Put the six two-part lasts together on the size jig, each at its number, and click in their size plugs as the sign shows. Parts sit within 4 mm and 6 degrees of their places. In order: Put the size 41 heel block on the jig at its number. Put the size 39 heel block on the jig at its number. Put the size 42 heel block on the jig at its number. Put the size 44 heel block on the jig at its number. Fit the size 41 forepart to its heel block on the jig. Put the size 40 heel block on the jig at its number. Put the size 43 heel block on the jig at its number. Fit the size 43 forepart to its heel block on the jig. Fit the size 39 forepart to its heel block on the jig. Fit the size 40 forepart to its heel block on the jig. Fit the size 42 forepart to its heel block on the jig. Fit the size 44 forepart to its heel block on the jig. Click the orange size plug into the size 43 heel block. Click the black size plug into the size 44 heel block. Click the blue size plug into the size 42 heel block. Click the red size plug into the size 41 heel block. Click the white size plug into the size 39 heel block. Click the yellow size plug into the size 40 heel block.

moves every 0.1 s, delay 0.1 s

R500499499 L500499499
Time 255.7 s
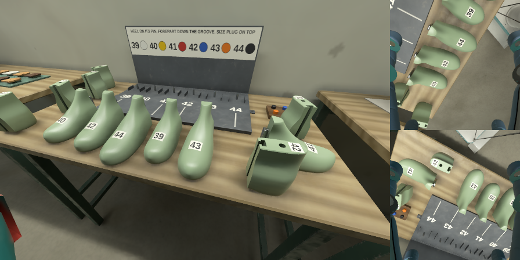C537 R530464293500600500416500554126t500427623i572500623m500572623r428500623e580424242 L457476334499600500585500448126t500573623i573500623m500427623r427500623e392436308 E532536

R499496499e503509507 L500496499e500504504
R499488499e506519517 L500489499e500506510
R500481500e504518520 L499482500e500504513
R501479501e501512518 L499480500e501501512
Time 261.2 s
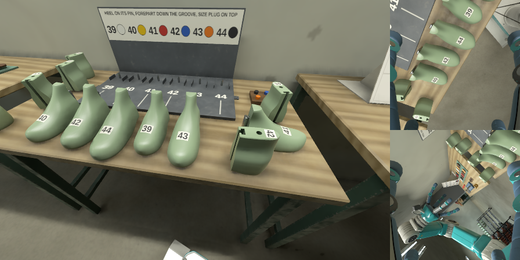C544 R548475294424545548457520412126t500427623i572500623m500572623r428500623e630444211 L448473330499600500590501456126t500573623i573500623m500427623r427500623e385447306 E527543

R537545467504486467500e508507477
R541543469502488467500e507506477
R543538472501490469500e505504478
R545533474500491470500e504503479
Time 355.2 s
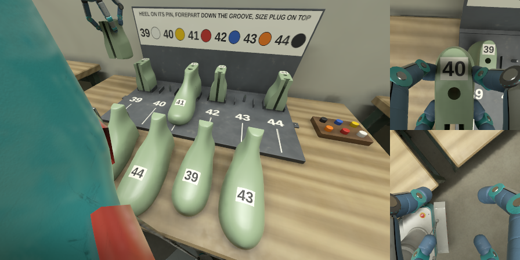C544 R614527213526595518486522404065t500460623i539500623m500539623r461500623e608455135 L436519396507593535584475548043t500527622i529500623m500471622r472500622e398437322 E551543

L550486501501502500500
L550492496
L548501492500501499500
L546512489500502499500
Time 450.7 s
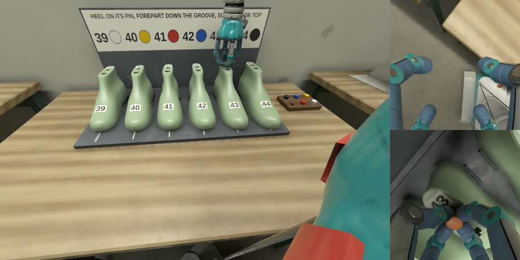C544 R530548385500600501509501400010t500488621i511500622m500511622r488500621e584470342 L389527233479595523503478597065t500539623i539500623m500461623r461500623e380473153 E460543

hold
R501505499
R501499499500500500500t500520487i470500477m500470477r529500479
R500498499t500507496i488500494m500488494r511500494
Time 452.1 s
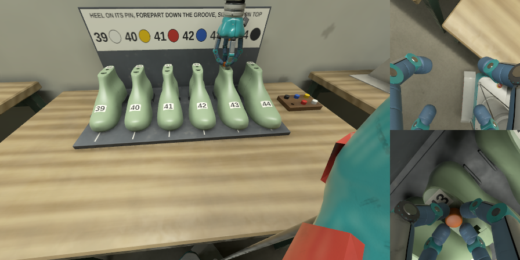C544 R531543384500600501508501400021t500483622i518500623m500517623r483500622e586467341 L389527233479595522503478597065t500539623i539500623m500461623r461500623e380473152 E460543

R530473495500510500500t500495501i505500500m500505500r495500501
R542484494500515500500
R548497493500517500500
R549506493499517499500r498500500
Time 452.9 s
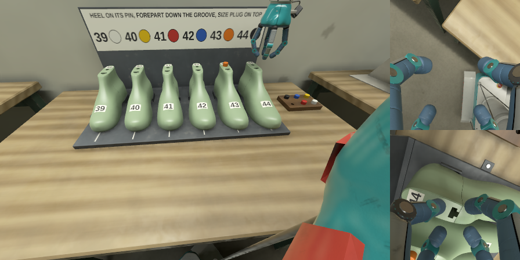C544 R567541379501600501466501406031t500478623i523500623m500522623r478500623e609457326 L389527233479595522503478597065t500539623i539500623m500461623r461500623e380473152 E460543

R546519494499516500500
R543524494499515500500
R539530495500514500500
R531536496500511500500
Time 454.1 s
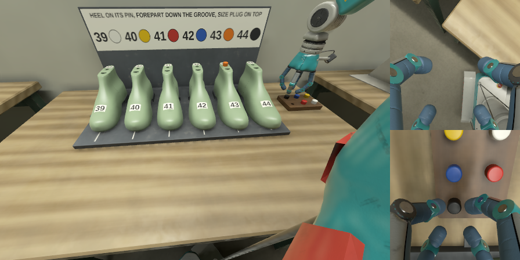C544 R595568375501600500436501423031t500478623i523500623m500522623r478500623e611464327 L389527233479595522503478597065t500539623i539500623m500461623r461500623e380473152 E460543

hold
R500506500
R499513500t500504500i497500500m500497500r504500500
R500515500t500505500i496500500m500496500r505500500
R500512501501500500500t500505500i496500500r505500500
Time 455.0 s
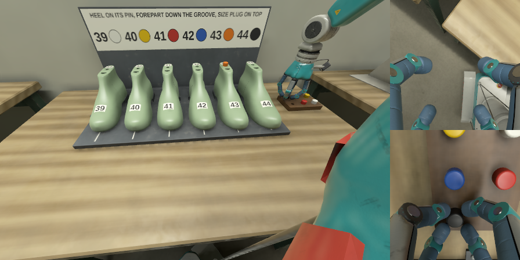C544 R595575375501600501436501423018t500486623i517500623m500517623r485500623e609468329 L389527233479595522503478597065t500539623i539500623m500461623r461500623e380473152 E460543

Ri495500500m500496500r505500500
Rt500500499i495500500m500501500r501500500
Rt500504498i495500498m500495498r506500497
Rt500509495i489500494m500488494r513500493
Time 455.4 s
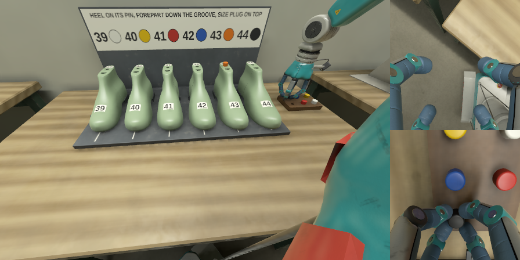C544 R595575376501600501436501423014t500488623i514500624m500515623r487500624e609468329 L389527233479595522503478597065t500539623i539500623m500461623r461500623e380473152 E460543

Rt500514493i483500490m500482490r519500489
Rt500513493i483500490m500482490r519500489
hold
R500497499
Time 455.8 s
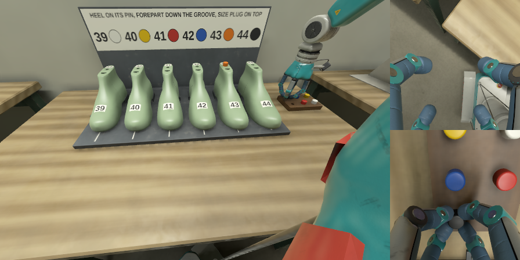C544 R595575376501600501436501423012t500489623i513500623m500514623r488500623e609468329 L389527233479595522503478597065t500539623i539500623m500461623r461500623e380473152 E460543

R500487499
R499475500
R496463501
R491454503500499500500
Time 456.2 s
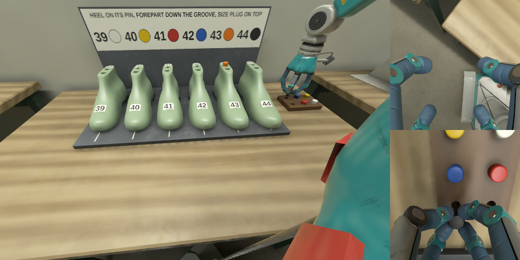C544 R594565376501600501436501423012t500489623i513500623m500514623r488500623e611462326 L389527233479595522503478597065t500539623i539500623m500461623r461500623e380473152 E460543

R483453505
R475456507
R467462509
R462467511
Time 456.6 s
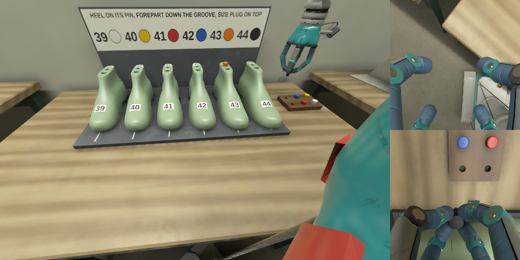C544 R583547379501600501436501423012t500489623i513500623m500514623r488500623e612456324 L389527233479595522503478597065t500539623i539500623m500461623r461500623e380473152 E460543

R459472512
R457476512
R456484512
R458493512e474508520
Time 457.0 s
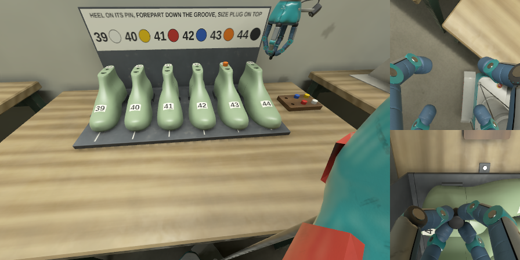C544 R562537385501600501436501423012t500489623i513500623m500514623r488500623e605458330 L389527233479595522503478597065t500539623i539500623m500461623r461500623e380473152 E460543

R472507508e479507515
R488517503
R498513500
hold
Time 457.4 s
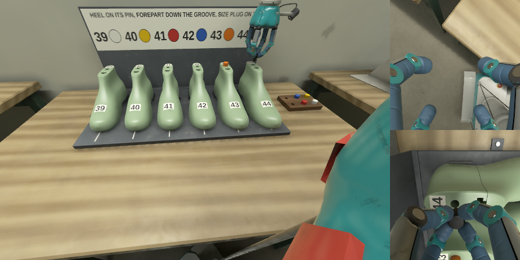C544 R556542386501600500436501423012t500489623i513500623m500514623r488500623e599461334 L389527233479595522503478597065t500539623i539500623m500461623r461500623e380473152 E460543

hold
hold
R501500500
R500502500
R500504500
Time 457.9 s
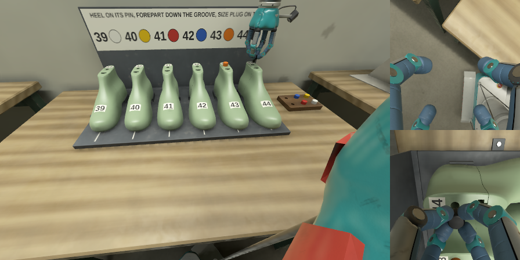C544 R556542387501600501436501423012t500489623i513500623m500514623r488500623e599462335 L389527233479595522503478597065t500539623i539500623m500461623r461500623e380473152 E460543

R500505500
R500505500
R500504499
R500503499
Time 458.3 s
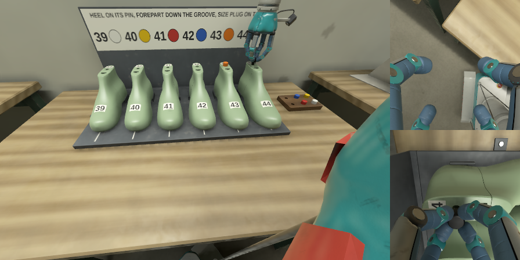C544 R556545387501600501436501423012t500489623i513500623m500514623r488500623e598463335 L389527233479595522503478597065t500539623i539500623m500461623r461500623e380473152 E460543

hold
hold
hold
R500499500t500519488i474500481m499474482r528500480
R500501500t500527479i464500467m499464469r537500466
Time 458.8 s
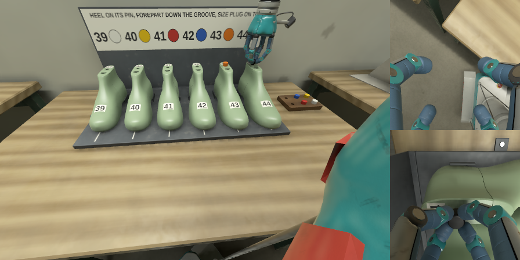C544 R556546387501600501436501423012t500489623i513500623m500514623r488500623e598463335 L389527233479595522503478597065t500539623i539500623m500461623r461500623e380473152 E460543

R500503499i464500467m499463468r537500465
R501504499t500527479r537500465
R501504499
R500504499
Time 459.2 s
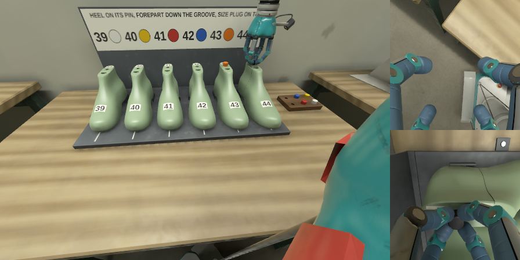C544 R556547387501600501436501423010t500490622i512500622m500514622r489500622e598464335 L389527233479595522503478597065t500539623i539500623m500461623r461500623e380473152 E460543

R500506499
R500509500
R500511500
R500512499
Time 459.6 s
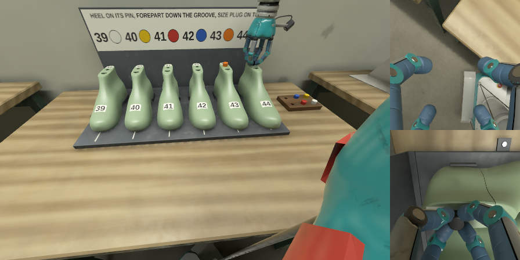C544 R556548388500600502436501423010t500490622i512500622m500514622r489500622e597464336 L389527233479595523503477597065t500539623i539500623m500461623r461500623e380473153 E460543

R500513499
hold
R499512499499500500500
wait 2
R500505499
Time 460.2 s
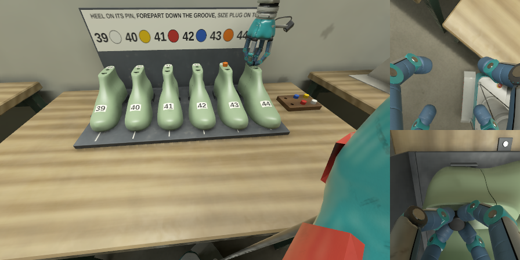C544 R556548388500600502436501423010t500490622i513500622m500514622r489500622e597464336 L389527233479595523503477597065t500539623i539500623m500461623r461500623e380473153 E460543

R500499499500500500500t500521485i471500478m500470478r530500477
R500499500t500508496i489500494m500488494r512500494
Rt500499500i501500500m500501500r499500500
R500499499t500498500i502500500m500501500r498500500
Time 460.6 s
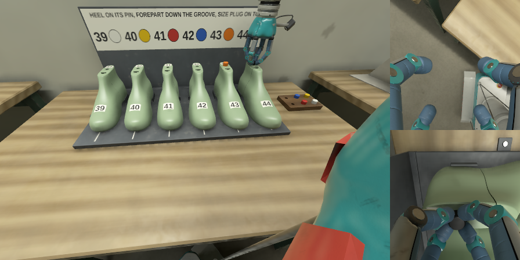C544 R556547387500600502436501423013t500489623i514500622m500515623r488500623e598464335 L389527233479595522503478597065t500539623i539500623m500461623r461500623e380473152 E460543

Rt500497500i502500500m500503500r498500500
Rt500497499i503500499m500503499r497500499
hold
Rm500501500
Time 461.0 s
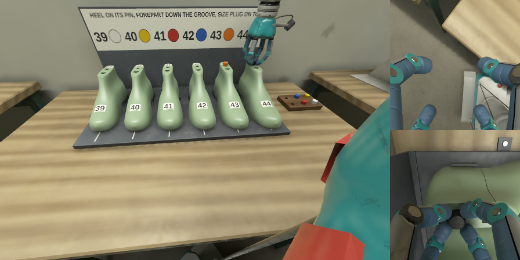C544 R556547387500600502436501423019t500485622i517500621m500518622r485500622e598464335 L389527233479595522503478597065t500539623i539500623m500461623r461500623e380473152 E460543

R501497500t500498501i501500501r497500501
R503488499t500497501m500500501r497500501
R508478498t500497501i501500501m500501501
R523481494i501500501
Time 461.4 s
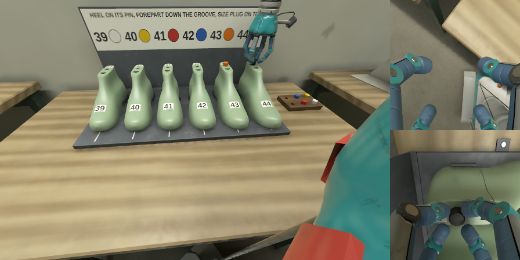C544 R558543387500600502436501423022t500483623i518500622m500519623r482500623e600462334 L389527233479595522503478597065t500539623i539500623m500461623r461500623e380473152 E460543

R540489491t500495500i504500500m500504500r495500500
R549501489
R549510489i503500500m500503500
R549514489499500499500
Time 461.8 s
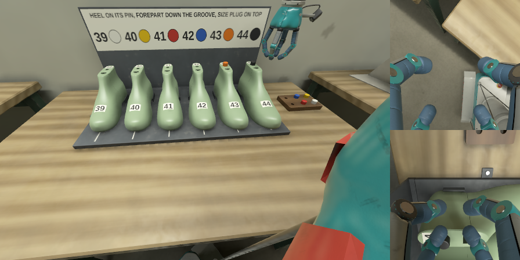C544 R577543383500600502436501423030t500478623i521500623m500522623r478500623e610457326 L389527233479595522503478597065t500539623i539500623m500461623r461500623e380473152 E460543

R548516489
R547521490
R543526491
R536534492
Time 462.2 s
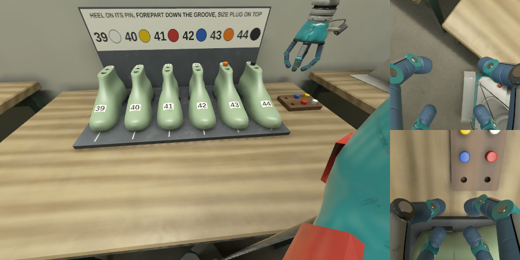C544 R599554378501600501436501423031t500478623i522500623m500522623r477500623e614456322 L389527233479595522503478597065t500539623i539500623m500461623r461500623e380473152 E460543

R526538494
R515534496
R506527498
R502514499
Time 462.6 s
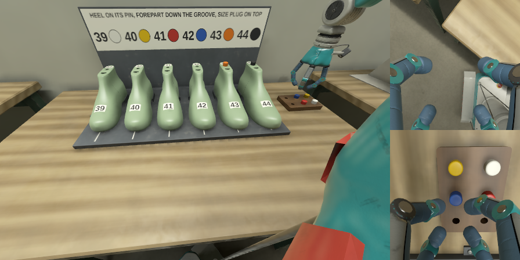C544 R605567376501600501436501423031t500478623i522500623m500522623r477500623e613463325 L389527233479595522503478597065t500539623i539500623m500461623r461500623e380473152 E460543

hold
hold
hold
R500506500
R500513500499500500500t500503500i497500500m500497500r504500500
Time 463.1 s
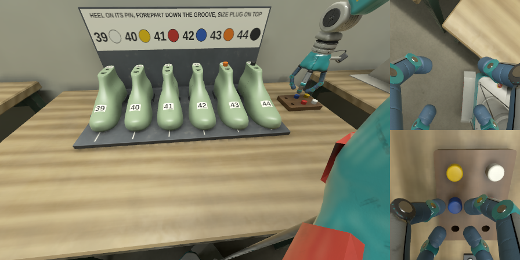C544 R605570376501600501436501423031t500478623i522500623m500522623r477500623e613465325 L389527233479595522503478597065t500539623i539500623m500461623r461500623e380473152 E460543

R500515499t500504500i496500500m500496500
R500512499t500504500m500496500r504500500
R500506499t500504500i496500500m500496500r505500500
Rt500504500i496500500m500496500
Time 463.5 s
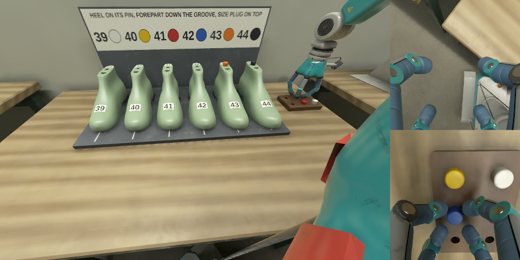C544 R605575376501600500436500423024t500481623i519500623m500519623r481500623e611469327 L389527233479595522503478597065t500539623i539500623m500461623r461500623e380473152 E460543

Rt500504500i496500500m500496500r505500500
R500499500t500504500i496500500m500495500r505500500
Rt500504500i496500500m500495500r505500500
Rt500504500i495500500m500495500r505500500
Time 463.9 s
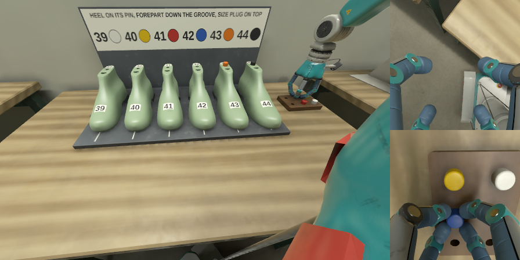C544 R605575376501600500436501423014t500486623i514500623m500514624r486500624e611469327 L389527233479595522503478597065t500539623i539500623m500461623r461500623e380473152 E460543

Rt500502499i496500498m500496498r504500498
Rt500507496i489500494m500489494r511500494
Rt500511493i483500489m500483489r517500489
Rt500512493i483500489m500482489r518500489
R500497500t500511494i483500490m500483490r517500490
R500486500i484500491
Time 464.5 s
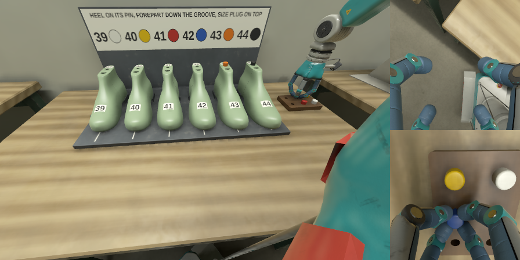C544 R605574376501600500436501423012t500488622i513500622m500513623r488500623e611469327 L389527233479595522503478597065t500539623i539500623m500461623r461500623e380473152 E460543

R499473500
R495461499
R488452500
R479452501
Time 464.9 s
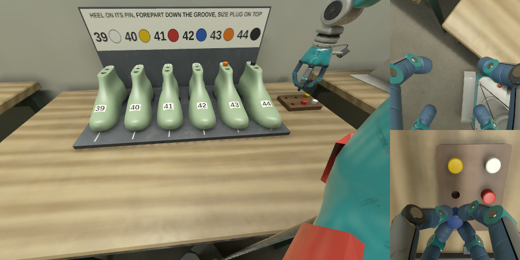C544 R602559376501600500436501423012t500488622i513500622m500513623r488500623e614459323 L389527233479595522503478597065t500539623i539500623m500461623r461500623e380473152 E460543

R470456502
R462465502500499500500
R455471502
R451477502
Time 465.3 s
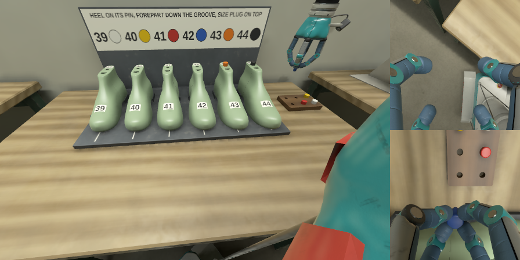C544 R586543377501600501436501423012t500488622i513500622m500513623r488500623e614454321 L389527233479595522503478597065t500539623i539500623m500461623r461500623e380473152 E460543

R450482503
R447485503e481505518
R448487503
R448487502
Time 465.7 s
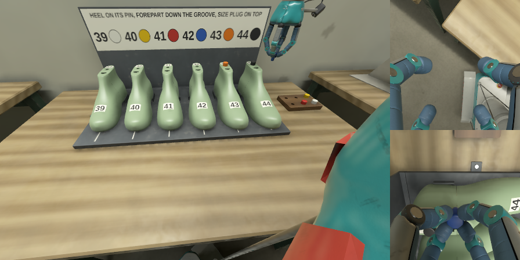C544 R563537379501600501436501423012t500488622i513500622m500513623r488500623e607456328 L389527233479595522503478597065t500539623i539500623m500461623r461500623e380473152 E460543

R449488502
R448488503
R447488503
R448488502
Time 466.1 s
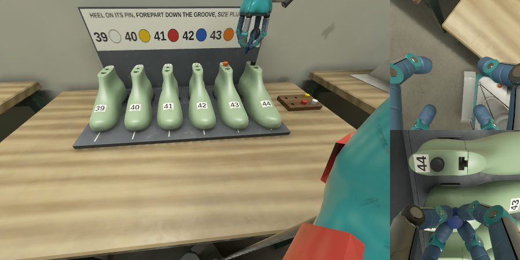C544 R536531380501600500436501423012t500488622i513500622m500513623r488500623e594460337 L389527233479595522503478597065t500539623i539500623m500461623r461500623e380473152 E460543

R448489502
R447493502
R449499502500501500500
R452511502
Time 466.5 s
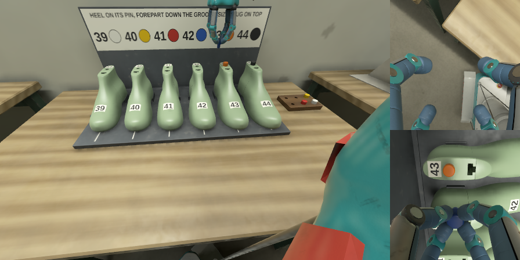C544 R513530382501600500436501424012t500488622i513500622m500513623r488500623e576464343 L389527233479595522503478597065t500539623i539500623m500461623r461500623e380473152 E460543

R460522502
R476528501
R492525500e489510501
R499514499
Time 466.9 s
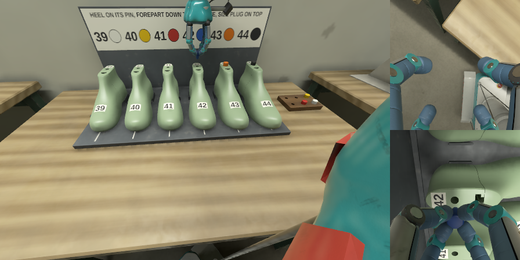C544 R504542382501600500436501424012t500488622i513500622m500513623r488500623e564470345 L389527233479595522503478597065t500539623i539500623m500461623r461500623e380473152 E460543

hold
hold
hold
R501499500
R501501500500500501500
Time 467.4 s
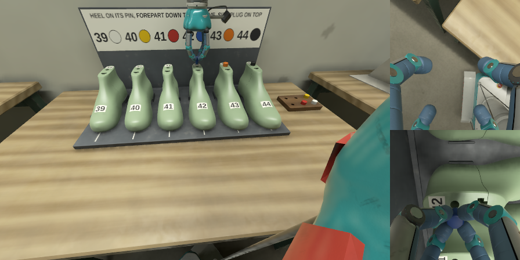C544 R504542382501600500436501424012t500488622i513500622m500513623r488500623e563471345 L389527233479595522503478597065t500539623i539500623m500461623r461500623e380473152 E460543

R501503501
R501504501
R500504500
R500504499
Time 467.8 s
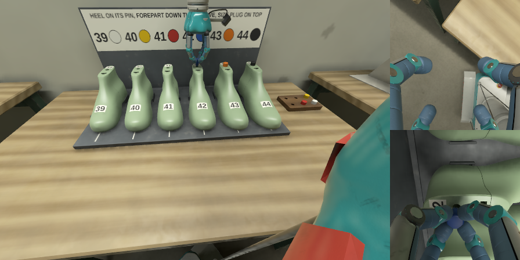C544 R504545383500600500436500424012t500488622i513500622m500513623r488500623e563472345 L389527233479595522503478597065t500539623i539500623m500461623r461500623e380473152 E460543

R500504499
hold
hold
hold
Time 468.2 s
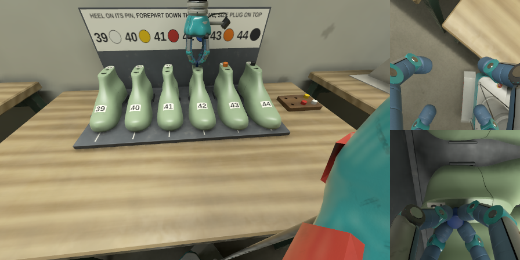C544 R504546383500600500436500424012t500488622i513500622m500513623r488500623e563472345 L389527233479595522503478597065t500539623i539500623m500461623r461500623e380473152 E460543

R500500500t500518488i475499483m500474482r526499481
R500501500t500526480i465500470m500464468r536500468
R501503499t500526479i464500469m500464467r536500467
R501504499
R500504500
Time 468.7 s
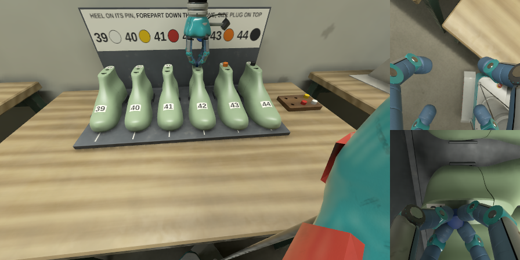C544 R504548382500600500436500424010t500489621i512500622m500512622r488500622e563473345 L389527233479595522503478597065t500539623i539500623m500461623r461500623e380473152 E460543

R500504500t500525481
R500506500
R500508500
R500510500
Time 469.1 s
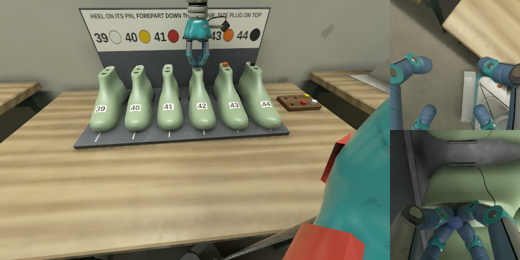C544 R504548383500600501436500424010t500489621i512500622m500512622r489500622e562474346 L389527233479595523503478597065t500539623i539500623m500461623r461500623e380473152 E460543

R500512500
R500513500
R500513500
hold
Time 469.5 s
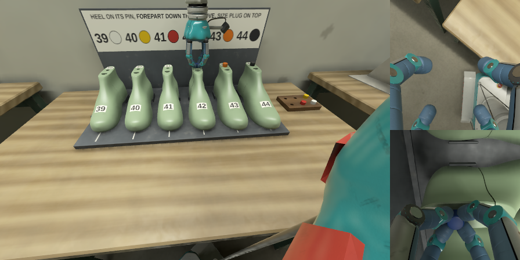C544 R504548383500600501435500424010t500489621i512500622m500512622r489500621e562474346 L389527233479595523503477597065t500539623i539500623m500461623r461500623e380473153 E460543

hold
R500506500
R500500500500500500500t500520486i471500478m500471478r529500478
R500499500t500507496i489500494m500489494r511500494
Rt500499500i501500500m500501500r499500500
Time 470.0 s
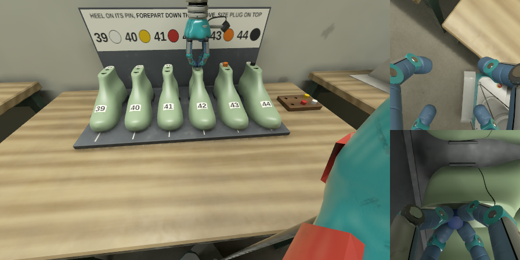C544 R504548382500600501435500424011t500488622i513500622m500513622r488500622e563473345 L389527233479595522503478597065t500539623i539500623m500461623r461500623e380473152 E460543

Rt500498500i502500500m500502500r498500500
Rt500497500i503500500m500502500r498500500
hold
Rm500501500
